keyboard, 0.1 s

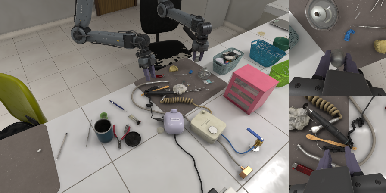R 31 707 816, 22 90 -38, -70 -12 -70, 34. L 348 722 1021, 0 100 0, -100 0 10, 34. Base. Camera 1593, 0 73 68, 100 1 0

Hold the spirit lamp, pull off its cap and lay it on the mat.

R> a19 r4 s15 i1 e3 j1 L> a3 f4 w6 e4 x34
